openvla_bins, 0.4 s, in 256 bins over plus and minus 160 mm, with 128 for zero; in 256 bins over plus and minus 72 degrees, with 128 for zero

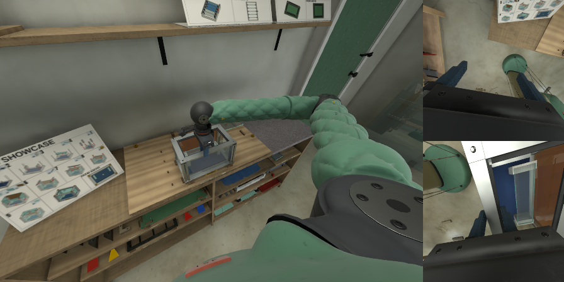R -35 48 664, 0 72 69, -46 -61 64, 32. L -732 49 95, 0 73 69, 89 -31 33, 110. Base. Head -27 43. Camera 1538, 0 -72 -69

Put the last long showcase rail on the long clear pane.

128 129 129 128 128 128 0 128 128 128 128 128 128 255 128 128 128 128 128
